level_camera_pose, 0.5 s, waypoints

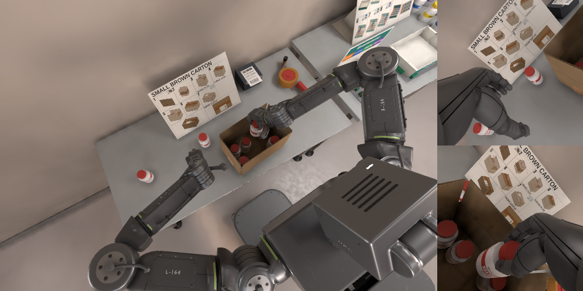R 96 833 372, 5 100 -5, -69 7 72, 30, tips 13 16 105, 17 56 105, 3 62 105, -10 59 102, -23 55 92. L -123 782 193, 3 100 -7, 40 -7 -91, 63, tips 12 -2 105, 17 -77 105, 4 -77 105, -11 -77 102, -24 -78 91. Base. Camera 1061, -7 95 32, 100 8 0
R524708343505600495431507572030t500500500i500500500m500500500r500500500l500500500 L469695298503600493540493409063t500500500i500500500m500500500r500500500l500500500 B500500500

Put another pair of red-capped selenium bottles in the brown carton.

R524737343504600495431507572015t500523494i500491498m501488496r500497499 Ll500501500
